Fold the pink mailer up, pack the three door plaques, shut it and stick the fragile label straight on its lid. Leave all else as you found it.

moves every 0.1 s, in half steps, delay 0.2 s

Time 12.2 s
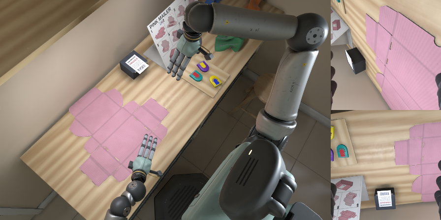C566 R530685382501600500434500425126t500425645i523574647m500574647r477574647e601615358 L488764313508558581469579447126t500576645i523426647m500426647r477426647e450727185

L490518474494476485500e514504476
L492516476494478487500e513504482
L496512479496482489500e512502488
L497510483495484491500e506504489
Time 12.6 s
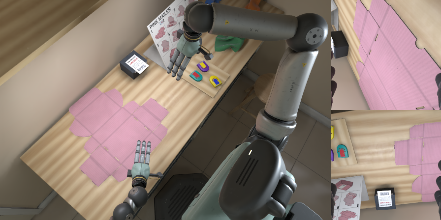C566 R530685382501600500434500425126t500425645i523574647m500574647r477574647e601615358 L485769307500562579491578438126t500576645i523426647m500426647r477426647e454728179

L496508487497488493500e505502493
L498504489499492496500e505502495
L499502494e503500496
hold
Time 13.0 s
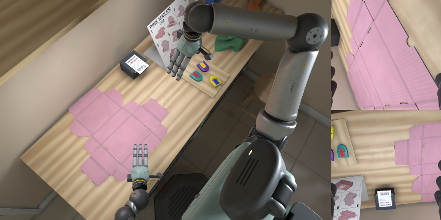C566 R530685382501600500434500425126t500425645i523574647m500574647r477574647e601615358 L484771304496564577503577436126t500576645i523426647m500426647r477426647e456729176

L502500498500500500500
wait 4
L502498498
hold
L502498498
hold
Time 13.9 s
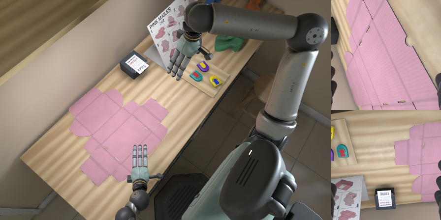C566 R530685382501600500434500425126t500425645i523574647m500574647r477574647e601615358 L484772303495564577504577436126t500576645i523426647m500426647r477426647e456729175

hold
R508536489494498513500t500502500i500498500m500498500r500498500e549522521 Lt500498500i500502500m500502500r500502500
R516572478487498528500t500505500i500495500m500495500r500495500e599550537 Lt500494500i500506500m500506500r500506500
R523590473482498535500t500508500i500492500m500492500r500492500e617582553 Lt500491500i500509500m500509500r500509500
R523586473482496535500t500510500i500490500m500490500r500490500 Lt500490500i500510500m500510500r500510500
R519590471482496535500t500510500i500490500m500490500r500490500 Lt500490500i500510500m500510500r500510500
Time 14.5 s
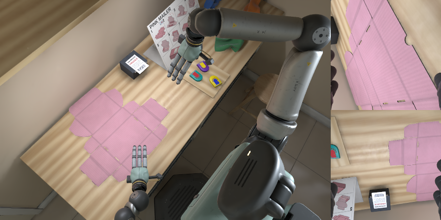C566 R531693379491600495435491424126t500427645i523571647m500571647r477571647e612620362 L484772303495564577504577436126t500573645i523429647m500429647r477429647e456728175

R515588470482498535500t500508499i500490499m500490499r500490499e591644548 Lt500492500i500510500m500510500r500510500
R515588470482498535500t500506499i500490499m500490499r500490499e585660535 Lt500494500i500510500m500510500r500510500
R517586472482496533500t500506500i500490500m500490500r500490500e578666518 Lt500494500i500511500m500511500r500511500
R517584472484496532500t500507500i500495500m500495500r500495500 Lt500493500i500511500m500511500r500511500
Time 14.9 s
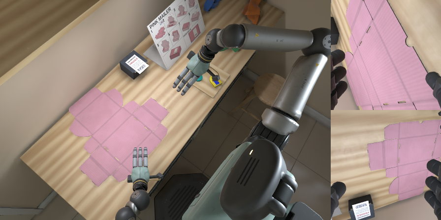C566 R535712373466592481443464426102t500438646i523558647m500558647r477558647e634646373 L484771304495564577504577436102t500561646i523442647m500442647r477442647e456728175

R515582470485498530500t500508500i500496500m500496500r500496500 Lt500492499i500511500m500511500r500511500
R515584470484498532500t500499500i500498500m500498500r500498500e546688457 Lt500492499i500511500m500511500r500511500
R517590471482498531500t500510500i500492500m500492500r500492500e542672432 Lt500491500i500511500m500511500r500511500
R517590471482498531500t500500499i500499500m500499500r500499500e536638419 Lt500491500i500512500m500512500r500512500
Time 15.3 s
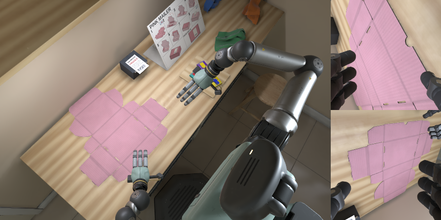C566 R537730367446578469457442431087t500445645i523549646m500549646r477549646e649685374 L484772304495564576504577436081t500554646i523455647m500455647r477455647e456728175

R511586469484496534500t500503499i500501500 Lt500490500i500512500m500512500r500512500
R500580474484496532500t500501500 Lt500490500i500512500m500512500r500512500
R488570478487496530500t500502500 Lt500490500i500507500m500507500r500507500
R476550484499488518500 Lt500489500i500506500m500506500r500506500
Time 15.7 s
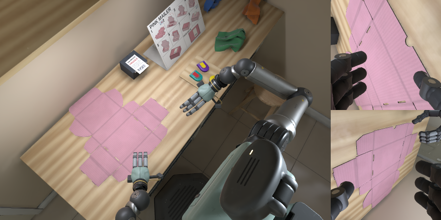C566 R539749360429557458476425439081t500448645i523546647m500546646r477546646e657717357 L484771304495564576504577436058t500544645i523469647m500469647r477469647e456728175

R469530489516478503500 Lt500489500i500504500m500504500r500504500
R463518492525474494500e450480568 Lt500488500
R459512493526474492500e440488567 Lt500497499i500502499m500502499r500502499
R456506494524474492500e434484566 Lt500489497i500507498m500507498r500507498
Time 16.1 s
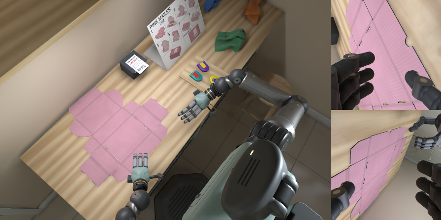C566 R535760357427546450492422438080t500450645i523548646m500547646r477547646e654722357 L484772304495564576504577436037t500533645i523478647m500478647r477478647e456728175

R458502497523476494500 Lt500497500i500501500m500501500r500501500
R456500496523476494500 Lt500496501
R450500495523474494500 Lt500495499i500501500m500501500r500501500
R444500494525474494500e399508542 Lt500498500i500498500m500498500r500498500
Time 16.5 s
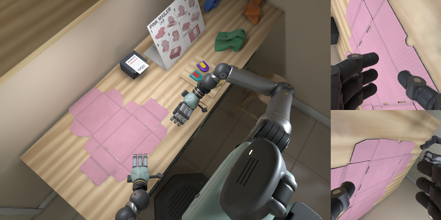C566 R526763356439559447502435424080t500450645i523548646m500547646r477547646e640720370 L484772304495564576504577436024t500524644i523482646m500482646r477482646e456729175

R442502494526472492500e397490545
R444500496526472492500e398478541
R446500497528474493500e399472535
R446500495528474493500e402466530
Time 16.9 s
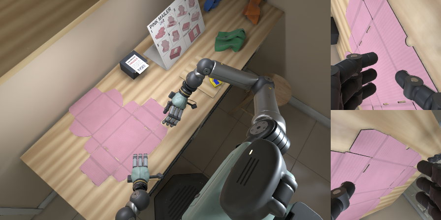C566 R514764355453571448516449416080t500450645i523548646m500547646r477547646e619722379 L484772304495564576504577436024t500522644i523480646m500480646r477480646e456729175

R446502495525472494500e401462523
R444500494525472494500e400456517
R444502494526474492500e401450511
R444502492526474492500e400444505
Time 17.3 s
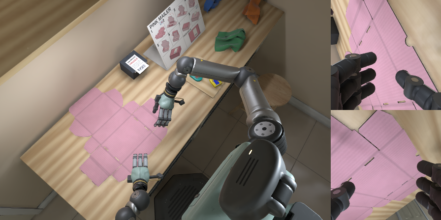C566 R503765355467583455532465412080t500450645i523548646m500547646r477547646e598715386 L484772304495564576504577436025t500522645i523479646m500479646r477479646e456729175

R446502493527474495500e403438499
R448502495527474495500e408442490 L502498498
R448502495525472494500e406440482
R446502493525472494500e407436474
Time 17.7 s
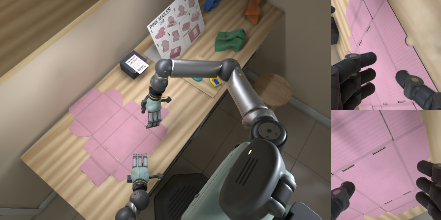C566 R491767354480592466548479415080t500450645i523548646m500547646r477547646e577703387 L484772304495564576504577436025t500522645i523479646m500479646r477479646e456729175

R446502493525474494500e406436466
R446502493527474495500e406436457
R448502495527474495500e412434444
R458502495521478496500e429448451
